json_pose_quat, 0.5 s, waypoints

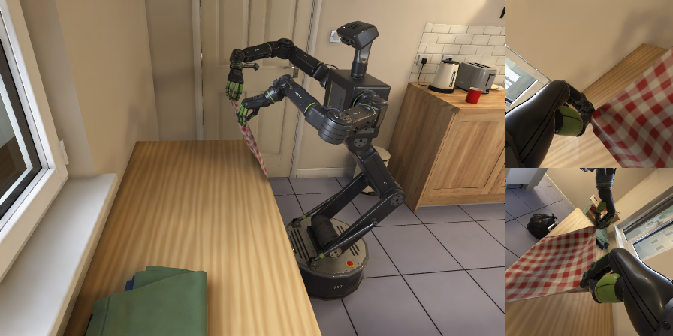R 537 -179 1073, 18 25 -95, 0 97 26, 0, tips 14 56 118, 22 46 122, 3 59 127, -13 50 122, -28 52 109. L 535 120 1073, 26 -3 -96, -96 9 -26, 0, tips 12 -52 119, 21 -54 125, 4 -58 126, -12 -50 122, -28 -52 109. Base. Camera 732 1318 1574, -17 -84 -51, -99 16 5
{"right": {"position": [0.537, -0.179, 1.073], "rotation": [0.090, 0.010, 0.987, 0.130], "gripper": 0.000, "thumb": [0.014, 0.056, 0.118], "index": [0.022, 0.046, 0.122], "middle": [0.003, 0.059, 0.127], "ring": [-0.013, 0.050, 0.122], "little": [-0.028, 0.052, 0.109]}, "left": {"position": [0.535, 0.120, 1.073], "rotation": [0.088, -0.667, 0.733, -0.099], "gripper": 0.000, "thumb": [0.012, -0.052, 0.119], "index": [0.021, -0.054, 0.125], "middle": [0.004, -0.058, 0.126], "ring": [-0.012, -0.050, 0.122], "little": [-0.028, -0.052, 0.109]}, "base": [0.000, 0.000, 0.000]}

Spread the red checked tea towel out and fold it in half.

{"right": {"position": [0.535, -0.179, 1.074], "rotation": [0.089, 0.011, 0.987, 0.131], "thumb": [0.020, 0.076, 0.104], "index": [0.019, 0.035, 0.116], "middle": [0.005, 0.043, 0.118]}, "left": {"position": [0.533, 0.119, 1.074], "rotation": [0.089, -0.667, 0.733, -0.101], "thumb": [0.020, -0.076, 0.104], "index": [0.019, -0.034, 0.115], "middle": [0.004, -0.046, 0.120], "ring": [-0.012, -0.051, 0.122], "little": [-0.027, -0.053, 0.109]}, "base": [0.040, -0.001, -0.002]}
